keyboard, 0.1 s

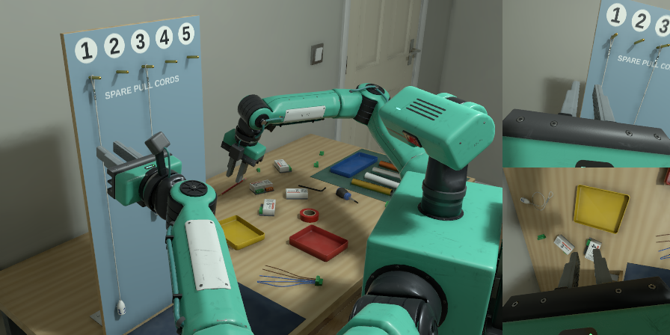R -46 603 1323, -27 94 20, 81 33 -49, 22. L -236 328 815, -71 -18 68, 69 0 73, 22. Base. Camera 1608, 0 40 92, 100 0 0

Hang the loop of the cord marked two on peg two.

R> a6 f13 w14 k3 e3
